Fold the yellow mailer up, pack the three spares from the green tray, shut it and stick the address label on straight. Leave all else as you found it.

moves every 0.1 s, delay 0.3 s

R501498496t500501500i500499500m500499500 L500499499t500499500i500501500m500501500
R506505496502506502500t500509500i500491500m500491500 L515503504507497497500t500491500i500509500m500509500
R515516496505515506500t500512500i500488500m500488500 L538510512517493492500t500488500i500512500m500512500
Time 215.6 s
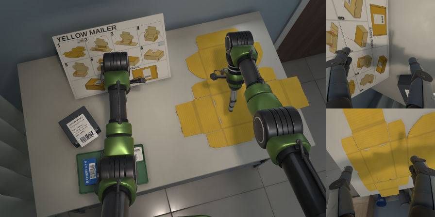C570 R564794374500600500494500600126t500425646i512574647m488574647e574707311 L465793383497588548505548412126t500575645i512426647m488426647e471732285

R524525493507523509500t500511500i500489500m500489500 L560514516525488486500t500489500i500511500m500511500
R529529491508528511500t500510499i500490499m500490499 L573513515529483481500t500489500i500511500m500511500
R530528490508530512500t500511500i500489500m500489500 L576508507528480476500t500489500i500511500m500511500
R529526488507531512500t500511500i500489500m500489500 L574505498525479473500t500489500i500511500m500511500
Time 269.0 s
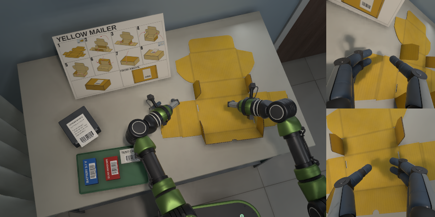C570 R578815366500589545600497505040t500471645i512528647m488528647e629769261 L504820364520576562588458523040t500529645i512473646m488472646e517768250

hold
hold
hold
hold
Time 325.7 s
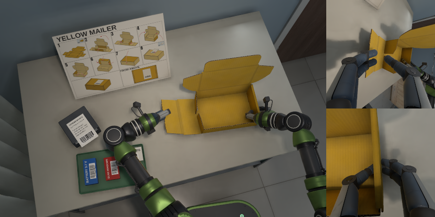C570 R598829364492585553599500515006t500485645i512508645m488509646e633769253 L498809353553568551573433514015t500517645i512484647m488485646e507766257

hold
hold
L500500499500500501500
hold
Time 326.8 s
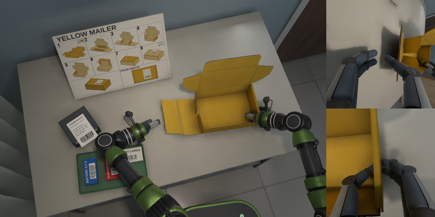C570 R598829364492585553599500515006t500485645i512508645m488509646e633769253 L493824351550571550578438511015t500517645i512484647m488485646e504764259

L511502500499500507500t500505500i500495499m500495500
L520504501498500512500t500513500i500488499m500487500
L526503502499500507500i500488500
L525499503501499497500
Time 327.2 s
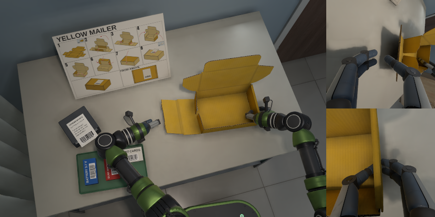C570 R598829364492585553599500515006t500485645i512508645m488509646e633769253 L494824351549572550578439511016t500517645i512484647m488484646e505765259

Rt500504499i500494498m500497499 L525497503502500486500t500505501
R499500499t500505498i500493497 L526497503503500481500t500504501
Rt500506498i500492497m500495498 L529495504503500483500t500504501
L532490505502500489500
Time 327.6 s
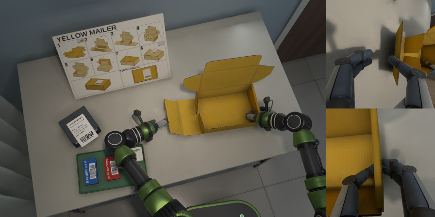C570 R599829364492585553599500515006t500486645i512509646m488509646e633769253 L501824352548572550579440511037t500527645i512473647m488472646e509766256

Rt500505499i500494498m500496499 L536485505501500494500
Rt500506498i500493497 L539481505
L541480505
Rt500505498 L542481506
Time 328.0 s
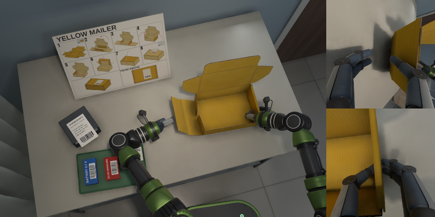C570 R598829364492585553599500515005t500486645i512508645m488509646e633769253 L511822353558564551569429510041t500531646i512472647m488472646e511766256

Rt500504499i500495498m500497499 L543485507501500499500t500500501
L543490507501500498500
Rt500505498i500494497m500496498 L537496505501500497500t500500501
Rt500506497i500493497 L530500503501500497500
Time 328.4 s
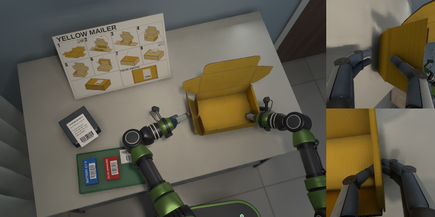C570 R598829364492585553599500515005t500486645i512508645m488509646e633769253 L524816355559563551569428510041t500530646i512472647m488472646e516768251

L522503502501500496500t500500499
Rm500495498 L519505502501500495500
Rt500505498i500492497 L516507502501500493500
L515508501501500494500t500504501
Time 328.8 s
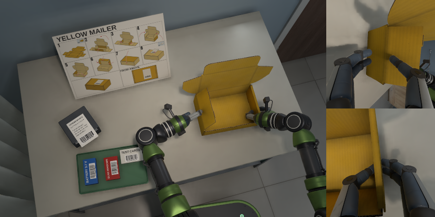C570 R599829364492585553599500515005t500487645i512509645m488510646e633769253 L535815357560561551566426510038t500527646i512472647m488472646e519768249

L513507501500500502500t500505501
L511506501498500512500t500504501
L509505501497500520500
L508506500496500525500t500501501
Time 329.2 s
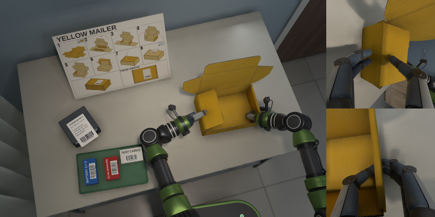C570 R599829364492585553599500515005t500487645i512509645m488510646e633769253 L539817357564557552562422509040t500529645i512472647m488472646e519768250

L507506500496500526500t500499501
L507507500496500527500
L506507501496500527500t500498500
L506508501496500527500t500497500
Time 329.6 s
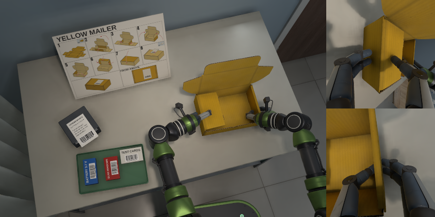C570 R599829364492585553599500515005t500487645i512509645m488510646e633769253 L542819357549572550578439511043t500532646i512472647m488472646e521769246

L505509500495500527500
L505511500495499527500t500496500
L505511500495499527500
L504508501496500525500t500497499
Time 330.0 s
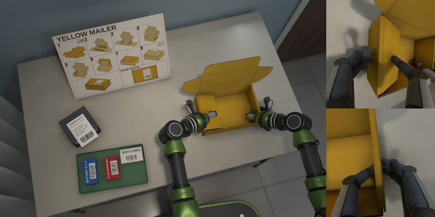C570 R599829364492585553599500515005t500487645i512508645m488509646e633769253 L543821358526585547593465513042t500531646i512472647m488472646e523769244

Rt500505499i500494498m500496499 L503505500497500518500
Rt500504499i500495498m500497499 Lt500498499
hold
hold
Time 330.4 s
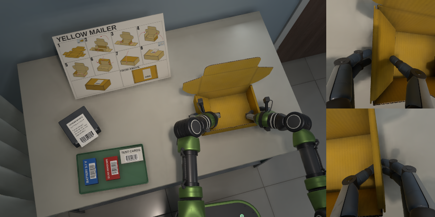C570 R599829364492585553599500515005t500486645i512508645m488509646e633769253 L544825358501590543599492514040t500528646i512472647m488472646e524769245

hold
hold
L499503499502500503500t500501500i500506500m500505500
L498506498503500506500
L497507498505500506500i500502499
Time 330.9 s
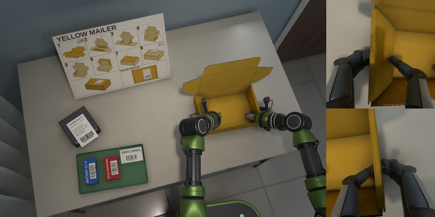C570 R599829364492585553599500515006t500486645i512508645m488509646e633769253 L544825358498591542599495515039t500528645i512472647m488472646e524769245

L497507498506500504500t500496500i500503499m500502500
L497505498506500502500t500485496i500509497m500508497
L497504498506500502500t500477492i500516495m500514495
L497503498505500501500t500477491i500517494m500516494
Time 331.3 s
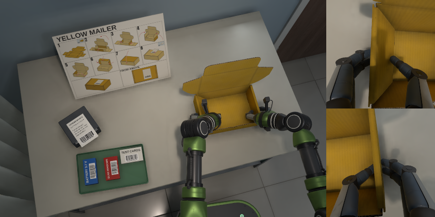C570 R599829364492585553599500515006t500486645i512508645m488509646e633769253 L544826358494589546599499515037t500530645i512475647m488476646e524769243

L497501498505500500500t500482493i500519494m500516495
L497500498503500499500t500486496m500515496
L496499498502500497500
L495499498501500495500t500485495
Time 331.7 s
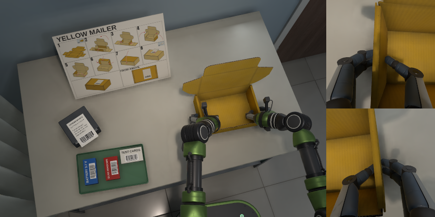C570 R599829364492585553599500515006t500486645i512508645m488509646e633769253 L543828358492586551599500515018t500517642i512481645m488482644e524769241

L495498499502500494500t500483493
L495498499502500493500
Rt500506498 L496497499502500492500
Rt500507498i500495498m500497499 L497497499502500492500
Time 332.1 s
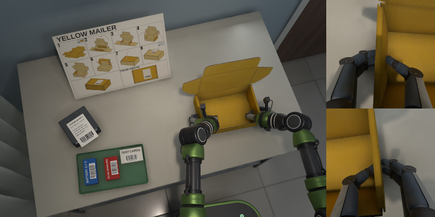C570 R599829364492585553599500515006t500485645i512508645m488509646e633769253 L542827357496585553599496514017t500519643i512484645m488484645e524769239

Rt500508497m500496498 L498497499501500493500
L498497499501500495500
Lt500480492i500514495m500513496
L499498500
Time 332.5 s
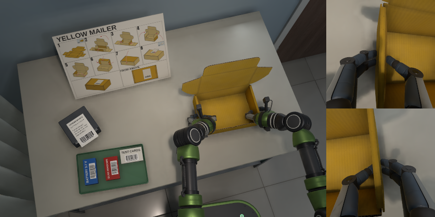C570 R598829364492585553599500515005t500485646i512507645m488508646e633769253 L541827357503584554598488514016t500519643i512485645m488485644e524769239

hold
Li500513495m500513495
Rt500506498m500497499
Rt500505499i500496499m500498500 Lt500483493i500514495m500513495
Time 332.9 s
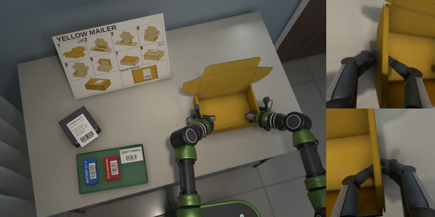C570 R598829364492585553599500515005t500485645i512507645m488508645e633769253 L541827357506584554598484514011t500515643i512488644m488487644e524769239

hold
Rm500498499 Li500513495m500513496
Ri500495498 Lt500492497i500509497m500508498
Lt500492498i500508497
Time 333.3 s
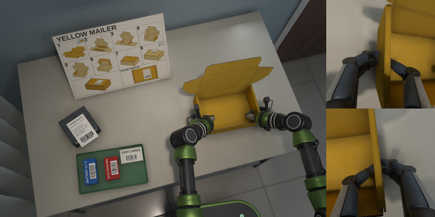C570 R599829364492585553599500515006t500486645i512508646m488509646e633769253 L540827357505584554598484514004t500511642i512490644m488489643e524769239

Lt500492497
Rt500505498i500494497m500496498 Lt500490496i500509496m500509497
Rt500506498
Ri500493497m500495498 L501499499501500498500
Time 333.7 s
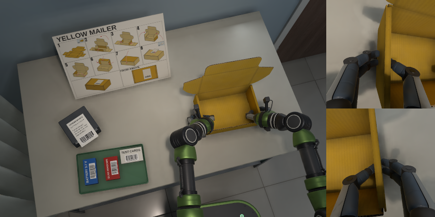C570 R599829364492585553599500515006t500486646i512508646m488509646e633769253 L540827357505584554598484514005t500512643i512490645m488489644e524769239

Rt500504499i500495498m500497499 L500499499501500496500
L500499499501500494500
Rt500505498i500494498m500496499 L499499499502500493500t500490496i500510496m500510497
Rt500506497i500493497m500495498 L499499499502500493500t500488495i500512495m500512496
L499499499502500493500t500485493i500513494m500514494
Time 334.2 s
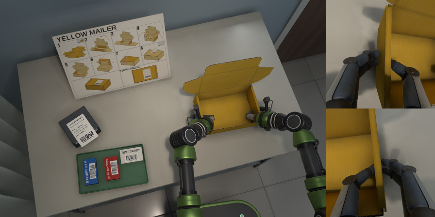C570 R599829364492585553599500515005t500486646i512508645m488509646e633769253 L540827357507583555597482514005t500512643i512490645m488489645e524769239

Rt500505498m500496498 L500499499502500494500t500482492i500514494m500515494
Rm500495498
Rt500506498 Lt500482491
hold
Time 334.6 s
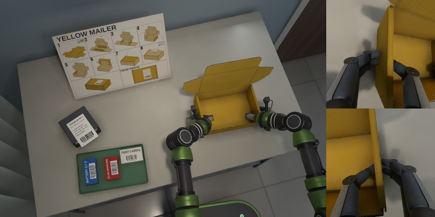C570 R599829364492585553599500515005t500486645i512508645m488509646e633769253 L540827357514582556596475514005t500512643i512491644m488489645e524769239

L501499499500500499500
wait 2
R501499498t500504499i500494498m500496499 L501499499500500500500t500484492i500512494m500512495
Rt500501499i500498499m500499499 L501500500500500501500t500488495i500509496m500510497
Rt500499500i500501500m500501500 L501500500500500502500t500490496i500507497m500508497
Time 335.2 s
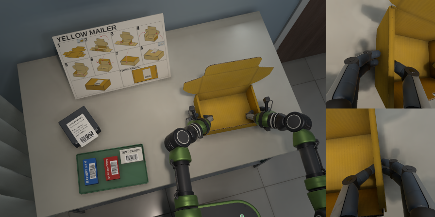C570 R599829364492585553599500515005t500486645i512508645m488509646e633769253 L540826357516581556595472513005t500512644i512492645m488489645e524769239

R500495499t500498500i500502500m500502500 L500500500500500502500t500492497i500505498m500506498
R499480499t500497500i500503500m500503500 L500499499500500502500t500493497
R498463499t500496500i500504500m500504500 L500499499500499502500t500494497i500504498
R498447499t500493500i500509500m500509500 L500499499499499503500t500495498m500505498
R497439499t500495500 L501500499499500503500t500498499i500501499m500502499
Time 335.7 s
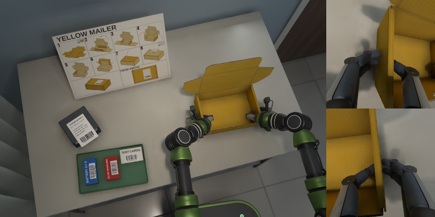C570 R599829364492585553599500515009t500484645i512510646m488511646e633769252 L540827357514582556596475513006t500513644i512491645m488489645e524769239

R488443499498501503500i500507501m500506501 L501499499499500503500i500501500m500502500
R476454500497501507500 L501500499500500503500
R465471503494502512500 L501500499500500503500
R460484505492502516500m500501500 L500500499500500503500
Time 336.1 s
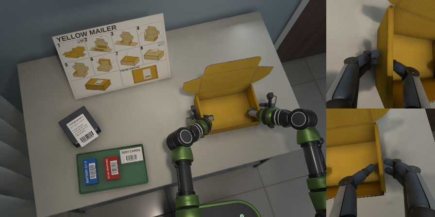C570 R598813364492585553599500515023t500478645i512518646m488519646e633769252 L540827357511583555596478514007t500514644i512490645m488489645e524769239

R457494506491502519500
R457498506491502521500 L500499499499500503500
R457501504490503521500
R457503503490503522500 L501500499499500503500
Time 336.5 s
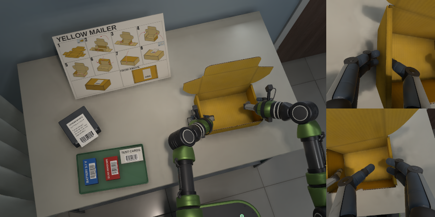C570 R587804365482586547598514513025t500478645i512520647m488520647e632769258 L541827357508583555597481514007t500514644i512490645m488489646e524769239

R457505501490503522500 L501500499500500503500
R457506499491503522500 L501500499500500503500i500503499
R457507498491503521500 L501500499500500503500t500497500
R457507498491503521500 L500500499499500503500
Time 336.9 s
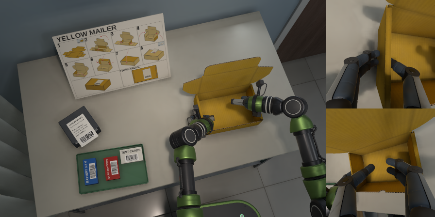C570 R573804367463584539593537507025t500478645i512520647m488521647e630769263 L541827357506584554598484514007t500514644i512490646m488489646e524769239

R457506499491503521500 L500500499499500503500
R457505498490503521500 L500500499499500503500m500503499
R457502500490503521500 Lt500496499i500503499
R457501500490502521500 L501500499500500503500
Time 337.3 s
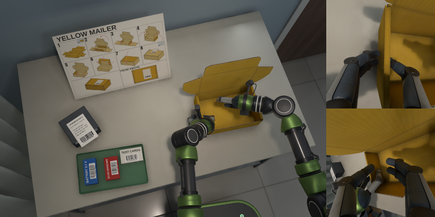C570 R558806367445577533581558500025t500478645i512520647m488521647e628768266 L541827357503584554598487514007t500514645i512490645m488489645e524769239

R456500501491503522500 L501500499500500503500
R459501501491503521500 L501501499499500504500t500495498i500504499
R470505500494502515500 L501501500499500506500t500495498i500505498m500504499
R484510500 L501502500498500508500t500494498i500506498
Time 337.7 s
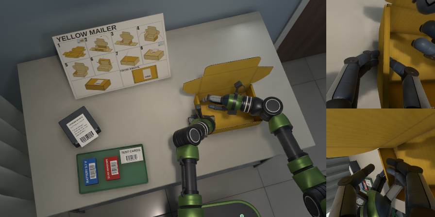C570 R544807367429565527566575490026t500478645i512520647m488521647e625766272 L541827357500584554598490514006t500513645i512490645m488490645e524769239

R495514499 L501503499498500507500t500494498
R501515500 L501504499
R503517500
R503519500i500504501m500508502 L500505500
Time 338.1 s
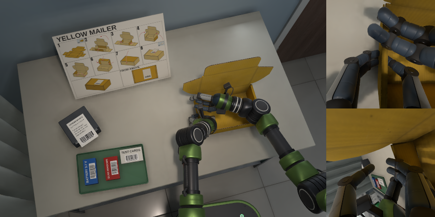C570 R534808368420555525553584484025t500478645i512520647m488519646e622765277 L541827357495585553599497515006t500513645i512490645m488490645e524769240

R502518500m500512503 L500505500
Ri500511503m500517505
Ri500514503m500521505
Ri500517504m500525506 L500504500
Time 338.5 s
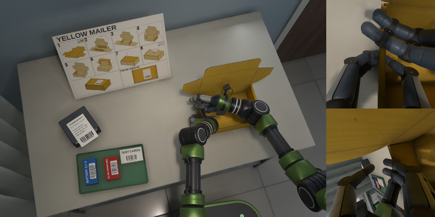C570 R535811368420555525552584484015t500478645i512512644m488508643e621764278 L541828357492585552599500515005t500513645i512490646m488490645e524769240

Ri500519504m500528506
Ri500521505m500531507
R499514500i500522505m500533506
Ri500523505m500535506
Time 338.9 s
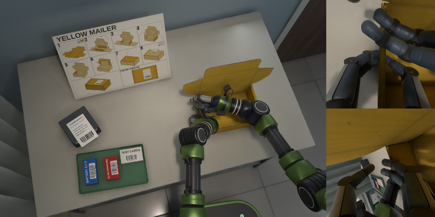C570 R536811368420555525552584484014t500478645i512511644m488507642e621764278 L541828357492585553599500515005t500513645i512490646m488490645e524769240

Ri500524504m500537505
R500508499t500493501i500532503m500546503 L500502500t500497499i500503499m500502500
R501496498500500500500t500493500i500534502m500548501 L500499500500500500500t500499500i500501500m500501500
R515491496504498496500i500534501m500548499 L500498501t500501500i500498500m500498500
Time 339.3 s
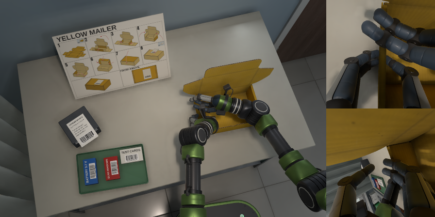C570 R535810368420555525552584484018t500478645i512515645m488511644e621764278 L541828357492585553599500515006t500513645i512490646m488490645e524769240

R539494493511496489500i500530501m500544498 Lt500503500i500497500m500497500
R562498492518493483500t500499500i500522500m500536497 L501498500t500504500i500495500m500495500
R573500491522492480500i500503500m500528497 Lt500507500i500492500m500492500
R577496495524491479500i500483500m500490501 Li500492500m500492500
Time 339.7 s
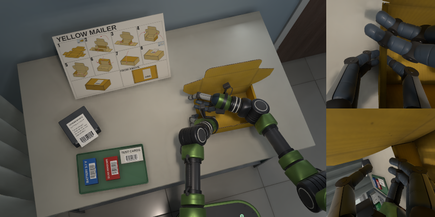C570 R536807368421556525555583485045t500471645i512535647m488533647e623766274 L541828357493585552599500515008t500514645i512489646m488490646e524769240

R578496497524491477500i500479500m500471502 Li500494501m500494501
R578497500524491476500i500483499m500470501 Lm500496501
R578498502523491476500m500480500
R578498503523491476500m500490499 L500500500
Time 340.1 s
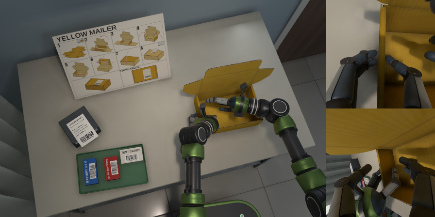C570 R559807366432566533571570508060t500471645i512541647m488555646e630768265 L541827357492585552599500515022t500521645i512481646m488482646e524769240

R579498503523492476500i500498500
R566498502520493480500
R543499500513496486500
R521500499
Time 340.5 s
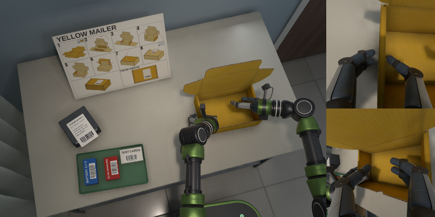C570 R583806366446571545584545530041t500471645i512529646m488529647e633769260 L541828357492585552599500515025t500522645i512479647m488480647e524769240

hold
hold
hold
R501499499 L500499499
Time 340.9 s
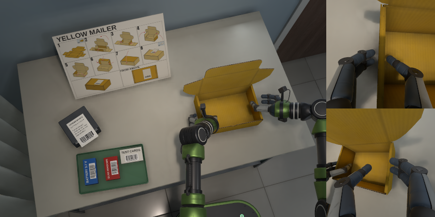C570 R597806367454572553588527540040t500471645i512528647m488528646e634769258 L541827357492585553599500515025t500522645i512479647m488480647e524769240

R500494499e500495502 L500494499e500495500
R500486499e500487502 L500487499e500487500
R500477499e500479502 L500477499e500479500
R500469499e500474502 L500469499e500474500
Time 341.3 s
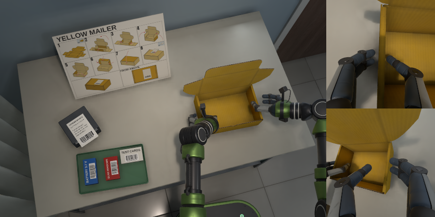C570 R597806367455572553588526540040t500471645i512528647m488528646e634769258 L541827357492585552599500515025t500522645i512479647m488480647e524769240

R500467499e500472502 L500467499e500472500
R500467499e500471502 L500468499e500472500
R500470499e500471502 L500471499e500472501
R500474499e500472502 L500474499e500472501
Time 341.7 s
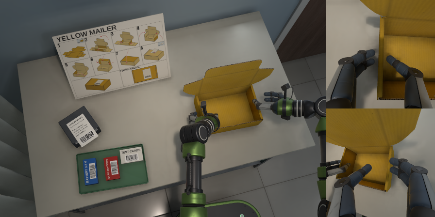C570 R597797367455572553588526540040t500471645i512528647m488528646e634762258 L541819357492585553599500515025t500522645i512479647m488479647e524762239

R500482499e500475502 L500481499e500475501
R500490499
hold
hold
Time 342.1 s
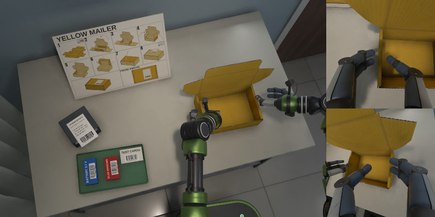C570 R597789367455572553588526540040t500471645i512528647m488528646e634753258 L541810357492585553599500515025t500522645i512479647m488479647e524753240

hold
R516504503502495499500 L475498487498499503500t500504500i500496500m500495500
R531510507505490498500 L450498474496499506500t500513500i500487500m500487500
R545515510507486497500 L429498463493499507500t500521500i500479500m500479500
R549517511508485497500 L422498459492499507500t500518500i500481500m500482500
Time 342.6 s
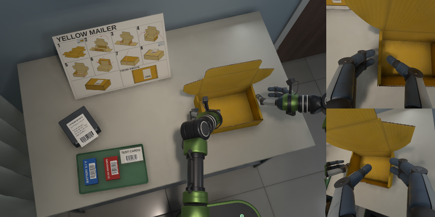C570 R597788367455572553588526540040t500471645i512528647m488528646e634751258 L541809357492585552599500515025t500522645i512479647m488479647e524751239

R551517512508485497500 L420498458492499506500
R549516514508485497500 L419498458491499506500
R542512521508484496500 L419498458491499504500t500502500
R531506529508484496500 L419498458491499503500
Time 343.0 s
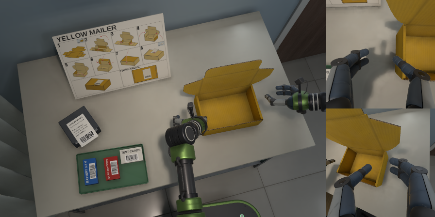C570 R611793370449569551582520554040t500471645i512528647m488528646e637750267 L520809347486587547599508515064t500541645i512460647m488461647e524751233

R512497537508484496500 L419498457491499501500m500499500
R494490541508485496500 L418497458491499500500
R481484543509485496500 L417497457492500499500
R476482540508486496500 L417498457492500498500
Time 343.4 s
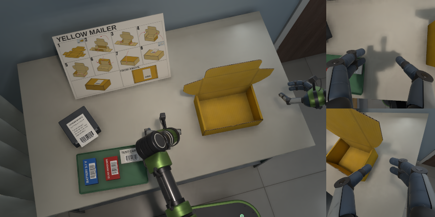C570 R623797377443567548572512569040t500471645i512528647m488528646e643745283 L494809334482590539598513515069t500544645i512457647m488458647e525751234

R481486529506490497500 L417498457493499496500
R488491515503494499500 L417498457494498496500
L418499456497496497500
R499498500 L421503457499495498500
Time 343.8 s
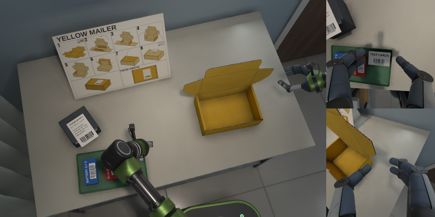C570 R619793390438565544560502580040t500471645i512528647m488528646e644737299 L468808322484594531598513514070t500544645i512457647m488457647e518751241

L435521464498497494500
L450539474496500490500
L469539484496502490500
L484525492
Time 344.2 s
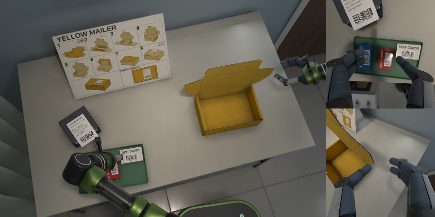C570 R617791393437564543557501582040t500471645i512528647m488528646e644736301 L442809309487595528598509517070t500544645i512457647m488457647e504748247

hold
hold
hold
L501498499500500500500
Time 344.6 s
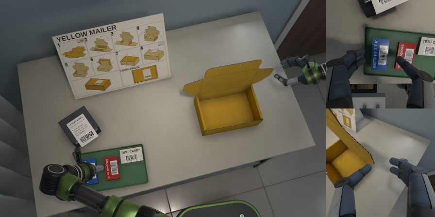C570 R616791393437565543557501582040t500471645i512528647m488528646e644736301 L431820305496597525599500515070t500544645i512457647m488457647e491744252

hold
hold
L501511500t500495500i500505500m500505500
L501522500
